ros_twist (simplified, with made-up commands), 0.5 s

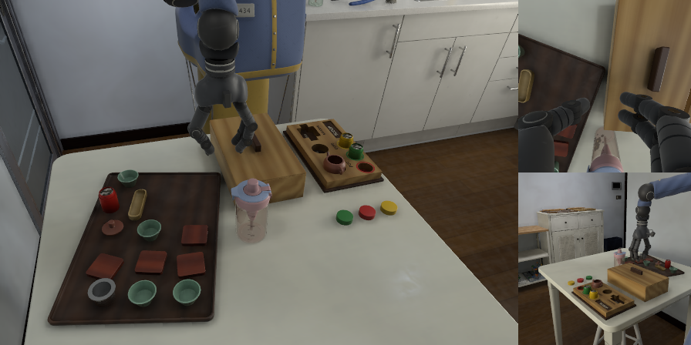R 683 -275 138, -1 2 -100, 0 100 2, 45, tips 0 -35 177, 15 33 178, -15 33 178. Camera 1389 -462 636, -73 29 -62, 34 94 3

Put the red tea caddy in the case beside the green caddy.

twist: {linear: {x: -0.006, y: -0.236, z: 0.004}, angular: {x: 0.00, y: -0.01, z: 0.06}}
gripper: {position: 0.046}
thumb: {thumb_x: 0.000, thumb_y: 0.000, thumb_z: 0.000}
index: {index_x: 0.000, index_y: 0.000, index_z: 0.000}
middle: {middle_x: 0.000, middle_y: 0.000, middle_z: 0.000}
